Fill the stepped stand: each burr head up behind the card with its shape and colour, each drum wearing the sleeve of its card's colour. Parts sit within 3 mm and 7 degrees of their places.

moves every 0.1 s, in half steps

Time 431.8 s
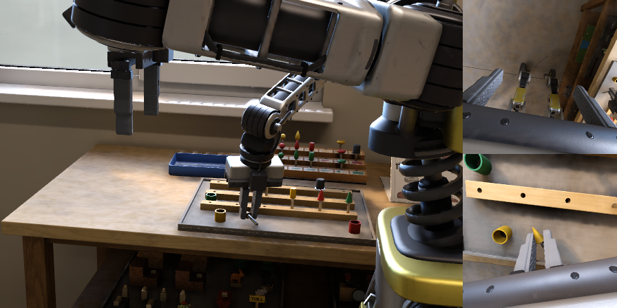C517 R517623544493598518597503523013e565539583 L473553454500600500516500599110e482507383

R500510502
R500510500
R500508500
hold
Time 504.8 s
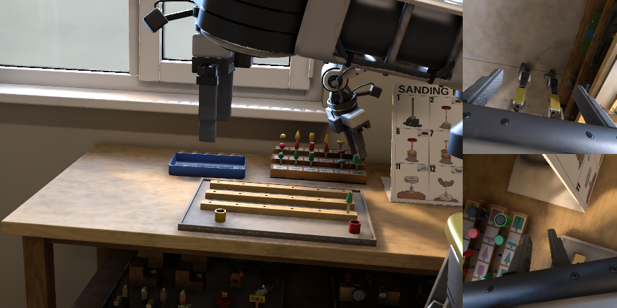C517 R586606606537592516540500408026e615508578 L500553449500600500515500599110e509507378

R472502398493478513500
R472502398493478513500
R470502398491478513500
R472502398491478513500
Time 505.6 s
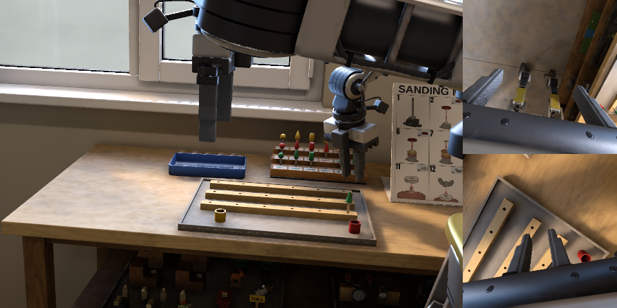C517 R574607563516598514566500425026e616506577 L500553449500600500515500599110e509507378

R485500439496492504500
R488500451
R489502463498498500500
R494504478
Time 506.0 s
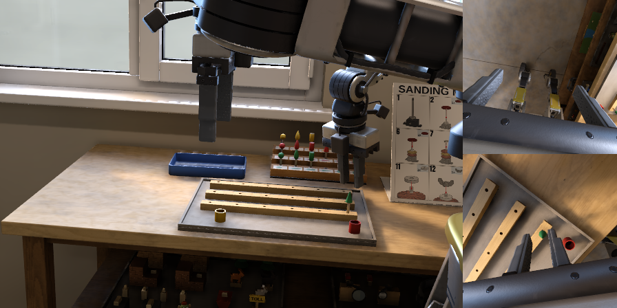C517 R572607554515598514568500427026e613511579 L500553449500600500515500599110e509507378

R497506490
hold
hold
R502502502
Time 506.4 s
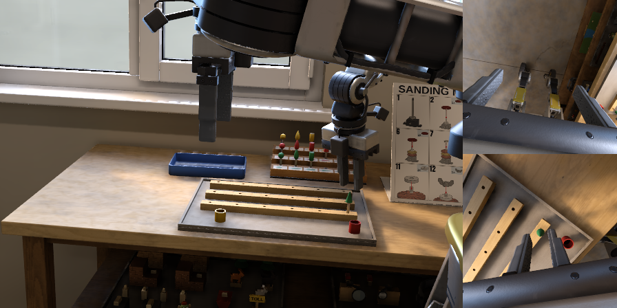C517 R571607553515598513568500427026e612512579 L500553449500600500515500599110e509507378

R502514502
R500530502
R500538502
R500538500
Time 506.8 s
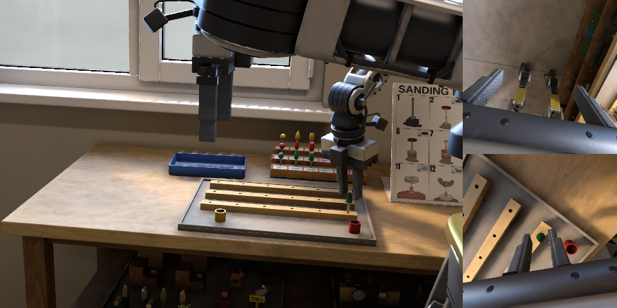C517 R571613553515598513568500427026e610516580 L500553449500600500515500599110e509507378

R500528500
R500516500
hold
R500502500
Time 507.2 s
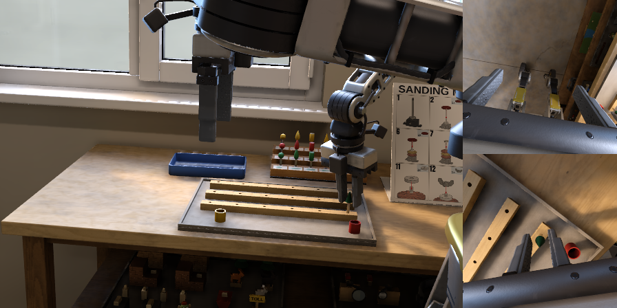C517 R571617553515598513568500427026e609518580 L500553449500600500515500599110e509507378

R500500500500500500482
R500500500
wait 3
R500500500500500500494
hold
hold
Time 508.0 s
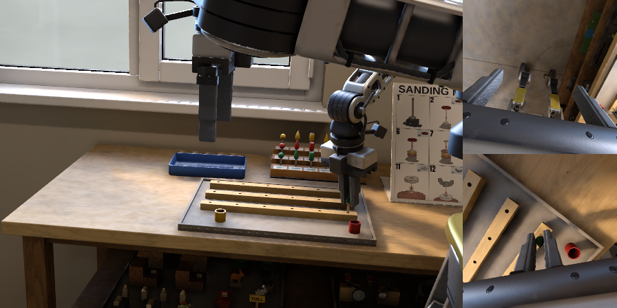C517 R571617553515598513568500427013e609519580 L500553449500600500515500599110e509507378

R500490500
R500480502
R498470506
R499464516500498500500
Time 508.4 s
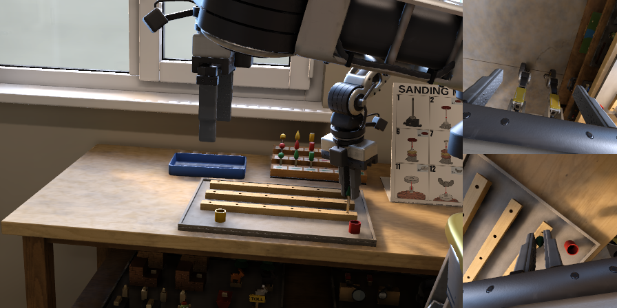C517 R571613554515598513568500427013e610515580 L500553449500600500515500599110e509507378

R501476540500492500500
R499492562500486500500
R499500584500480500500e523474492
R500500600502474500500
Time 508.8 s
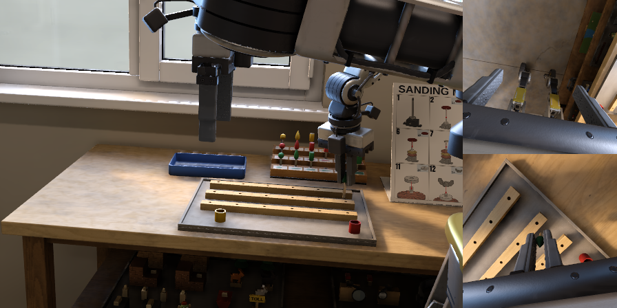C517 R571610569513598515576500436013e615509578 L500553449500600500515500599110e509507378

R500500606502468500500
R498500606500464500500
R498498604500462500500
R498498602500462500500
